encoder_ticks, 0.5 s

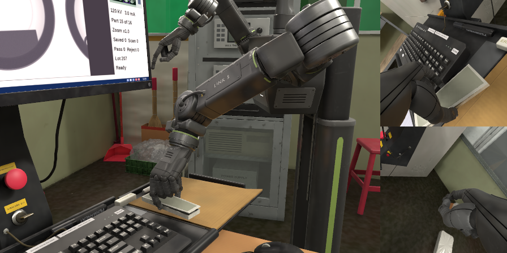R joints 147 9 -111 112 -78 67 -83, 408 56 409, 0 0 -100, 100 0 0, 0, tips 28 66 79, 25 92 102, 5 34 54, -8 32 49, -19 32 46. L joints -38 108 10 123 53 -62 101, 418 405 146, -12 -5 -99, -73 -67 13, 23, tips 12 -15 104, 13 -65 105, 5 -37 56, -8 -35 50, -18 -34 45. Torso joints 601. Camera 419 1076 468, -7 -97 -23, -100 7 0
3717,2146,783,3325,1166,2806,1109,0,28,66,79,25,92,102,5,34,54,-8,32,49,-19,32,46,1620,3282,2164,3448,2646,1346,3195,23,12,-15,104,13,-65,105,5,-37,56,-8,-35,50,-18,-34,45,601

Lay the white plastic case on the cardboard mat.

3717,2146,782,3325,1165,2805,1109,0,28,66,79,25,92,102,5,34,54,-8,32,49,-19,32,46,1794,3226,1994,3483,2622,1471,2925,8,13,-20,103,13,-59,104,5,-37,56,-8,-35,50,-18,-34,45,602
